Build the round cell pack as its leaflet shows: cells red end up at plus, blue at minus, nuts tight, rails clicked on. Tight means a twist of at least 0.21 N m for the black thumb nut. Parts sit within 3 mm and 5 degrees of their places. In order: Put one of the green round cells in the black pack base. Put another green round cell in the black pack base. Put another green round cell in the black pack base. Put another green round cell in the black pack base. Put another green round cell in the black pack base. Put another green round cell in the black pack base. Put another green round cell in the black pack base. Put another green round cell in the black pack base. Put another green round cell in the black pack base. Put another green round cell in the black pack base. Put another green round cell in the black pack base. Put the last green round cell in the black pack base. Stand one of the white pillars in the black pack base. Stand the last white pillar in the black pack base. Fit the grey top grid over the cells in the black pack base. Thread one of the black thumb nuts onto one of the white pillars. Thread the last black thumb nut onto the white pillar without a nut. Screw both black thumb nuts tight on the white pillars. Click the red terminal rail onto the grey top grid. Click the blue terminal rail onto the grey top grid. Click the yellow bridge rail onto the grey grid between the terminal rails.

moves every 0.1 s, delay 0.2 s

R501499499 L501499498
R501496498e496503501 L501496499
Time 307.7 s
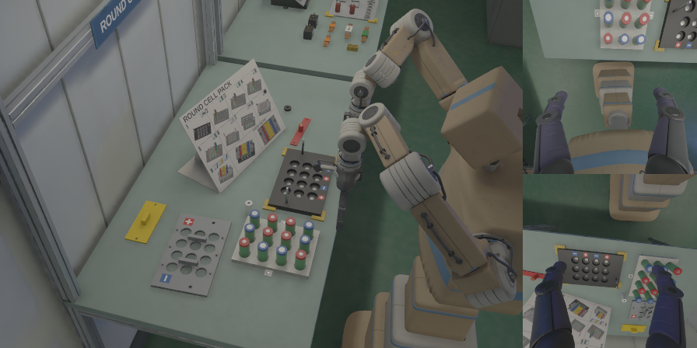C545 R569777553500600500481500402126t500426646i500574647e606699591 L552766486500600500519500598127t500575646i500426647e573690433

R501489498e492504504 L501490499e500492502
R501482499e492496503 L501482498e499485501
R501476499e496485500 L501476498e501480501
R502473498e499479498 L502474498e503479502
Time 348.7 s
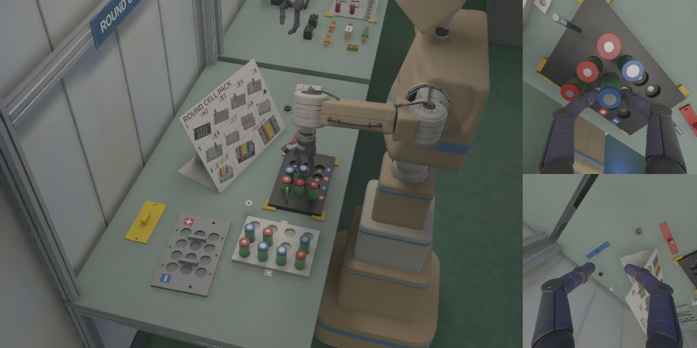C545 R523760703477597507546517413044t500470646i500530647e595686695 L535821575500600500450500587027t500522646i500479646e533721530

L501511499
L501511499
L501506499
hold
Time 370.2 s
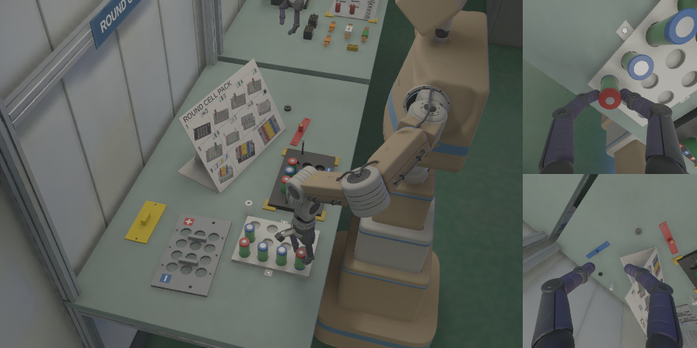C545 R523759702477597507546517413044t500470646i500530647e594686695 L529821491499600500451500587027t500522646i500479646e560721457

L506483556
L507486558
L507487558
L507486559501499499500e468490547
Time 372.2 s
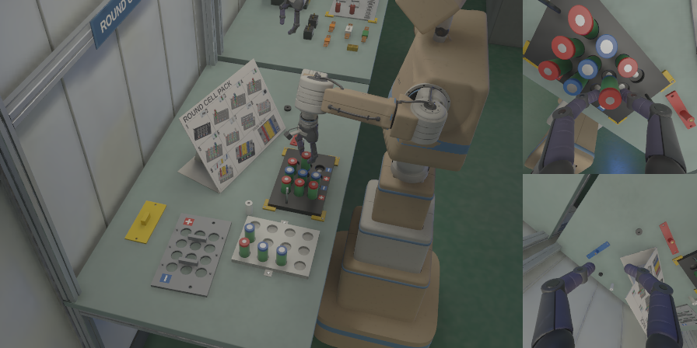C545 R523760703477597507546517413044t500470646i500530647e594686695 L538819586501600500450500587027t500522646i500479646e536720541

hold
hold
hold
hold
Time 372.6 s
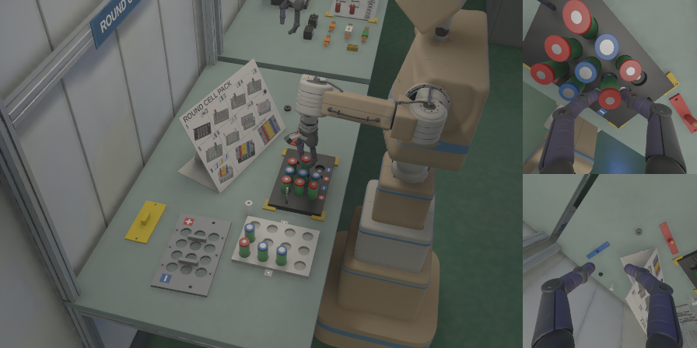C545 R523760703477597507546517413044t500470646i500530647e594686695 L538821586500600500450500587027t500522646i500479646e536721541

L501499497
hold
L501498497
L501498498
hold
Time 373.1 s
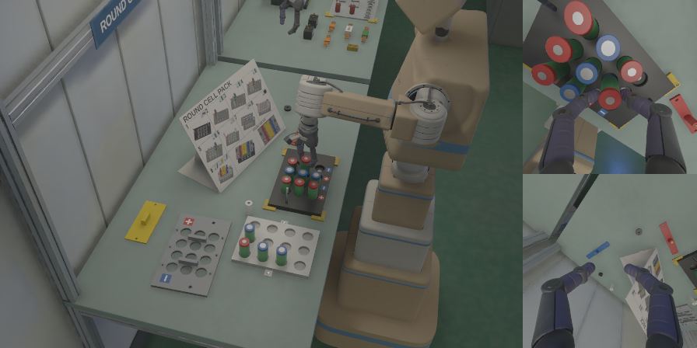C545 R523760703477597507546517413044t500470646i500530647e594686695 L538821586500600500450500587027t500522646i500479646e535721540

hold
L501503499
L501508500
L500511500
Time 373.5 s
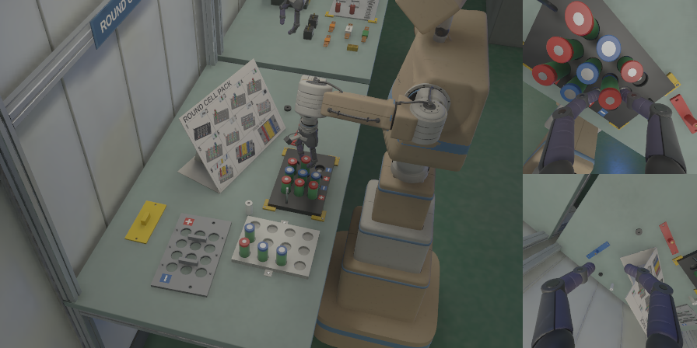C545 R523760703477597507546517413044t500470646i500530647e594686695 L538822586500600500450500587027t500522646i500479646e536721541

L500511499
L501506498
hold
L501498499
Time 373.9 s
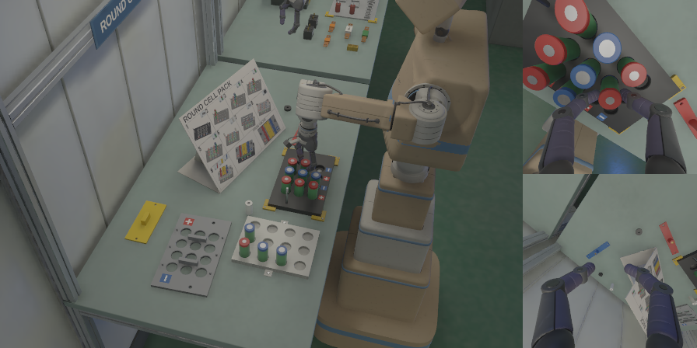C545 R523760703477597507546517413044t500470646i500530647e594686695 L538826586500600500450500587027t500522646i500479646e536725542

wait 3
Lt500492498i500512497
L501495499t500500499i500501500
L501485498t500502500i500498500
L499475496t500504500i500496500
